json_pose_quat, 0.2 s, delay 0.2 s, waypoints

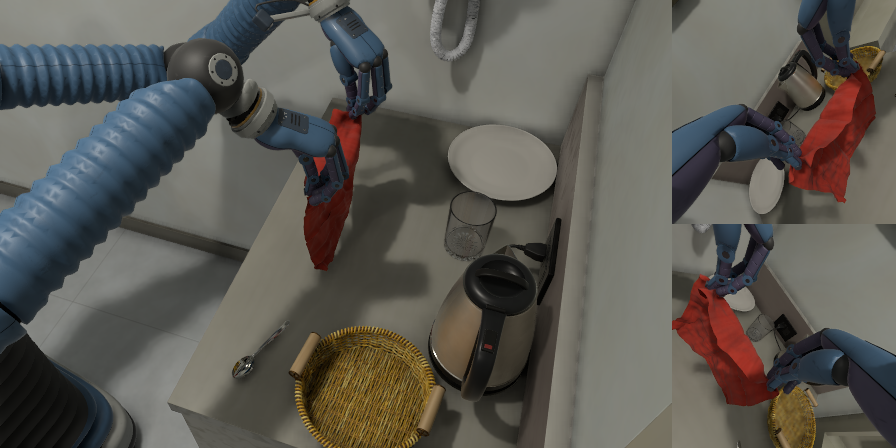R 702 424 989, 8 4 -100, 87 48 9, 0, tips 15 35 144, 23 45 143, 6 46 143, -11 42 138. L 678 601 995, 9 -2 -100, -96 26 -9, 0, tips 14 -31 144, 23 -43 143, 6 -44 142, -10 -41 137. Camera 1013 -76 1613, -31 56 -77, 88 48 -1
{"right": {"position": [0.702, 0.424, 0.989], "rotation": [0.023, 0.507, 0.861, 0.039], "gripper": 0.000, "thumb": [0.015, 0.035, 0.144], "index": [0.023, 0.045, 0.143], "middle": [0.006, 0.046, 0.143], "ring": [-0.011, 0.042, 0.138]}, "left": {"position": [0.678, 0.601, 0.995], "rotation": [0.030, -0.609, 0.792, -0.036], "gripper": 0.000, "thumb": [0.014, -0.031, 0.144], "index": [0.023, -0.043, 0.143], "middle": [0.006, -0.044, 0.142], "ring": [-0.010, -0.041, 0.137]}}

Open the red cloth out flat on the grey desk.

{"right": {"position": [0.758, 0.433, 1.012], "rotation": [0.034, 0.507, 0.860, 0.057], "thumb": [0.016, 0.048, 0.143], "index": [0.022, 0.040, 0.140], "middle": [0.006, 0.042, 0.141]}, "left": {"position": [0.733, 0.609, 1.013], "rotation": [0.027, -0.609, 0.792, -0.029], "thumb": [0.015, -0.043, 0.143], "index": [0.021, -0.036, 0.139], "middle": [0.006, -0.040, 0.141], "ring": [-0.010, -0.042, 0.137]}}
